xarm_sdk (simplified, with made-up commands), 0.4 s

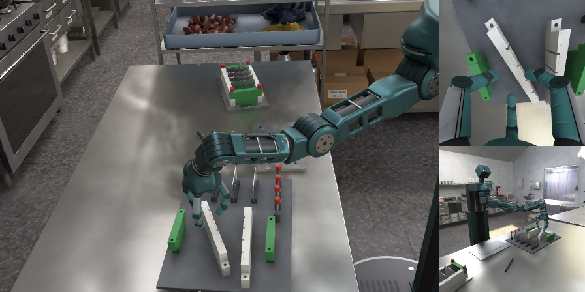R 649 250 110, 0 0 -100, -75 66 0, 54, tips 0 -35 152, 30 18 153, -31 18 153. Base. Camera 490 1200 953, 9 -83 -55, -100 -7 -6
arm.set_servo_cartesian([649.1, 250.3, 110.0, -179.9, 0.0, -131.2])
arm.set_gripper_position(308)
arm.move_thumb(0.0, -34.9, 152.5)
arm.move_index(30.5, 17.6, 152.6)
arm.move_middle(-30.5, 17.6, 152.6)
base.move(0.0, 0.0, 0.0)

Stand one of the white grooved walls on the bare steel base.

arm.set_servo_cartesian([644.9, 257.7, 85.1, -179.9, 0.0, -131.2])
arm.set_gripper_position(309)
arm.move_index(30.6, 17.2, 152.9)
arm.move_middle(-30.6, 17.2, 152.9)
